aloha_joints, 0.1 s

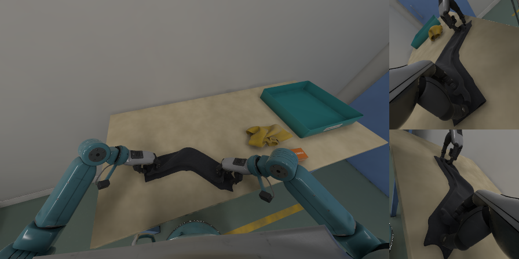R joints -1 35 -17 134 47 -74 -9, 319 -145 824, -9 11 -99, 64 76 2, 25, tips 15 19 124, 15 75 125, 6 44 74. L joints 13 30 -16 119 58 -83 -40, 381 156 823, 1 -3 -100, -30 95 -3, 25, tips 15 -19 124, 15 -74 125, 7 -44 74. Torso joints 295. Base. Head -5 51. Camera 149 -6 1345, 63 -5 -77, -8 -100 0
[0.235, 0.522, -0.288, 2.080, 1.015, -1.442, -0.690, 0.26, 0.015, -0.019, 0.124, 0.015, -0.074, 0.125, 0.007, -0.044, 0.074, -0.017, 0.615, -0.297, 2.345, 0.813, -1.283, -0.161, 0.26, 0.015, 0.019, 0.124, 0.015, 0.075, 0.125, 0.006, 0.044, 0.074, 0.295, 0.000, 0.000, 0.000, -0.085, 0.883]

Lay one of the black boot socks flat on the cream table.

[0.233, 0.530, -0.280, 2.086, 1.025, -1.445, -0.690, 0.26, 0.015, -0.019, 0.124, 0.015, -0.074, 0.125, 0.007, -0.044, 0.074, -0.024, 0.623, -0.289, 2.355, 0.820, -1.285, -0.157, 0.26, 0.015, 0.020, 0.124, 0.015, 0.075, 0.125, 0.006, 0.044, 0.074, 0.295, 0.000, 0.000, 0.000, -0.085, 0.883]
